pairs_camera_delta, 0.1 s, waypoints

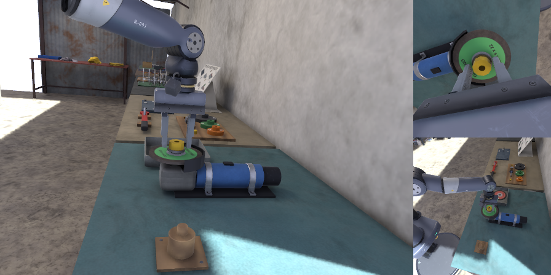R -70 11 675, -10 96 28, -98 -4 -21, 45. Camera 320, 10 -96 -27

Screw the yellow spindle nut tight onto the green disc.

position x=+1 y=+0 z=+0 rotation rx=+3.8 ry=-37.9 rz=-10.8 grip=-2
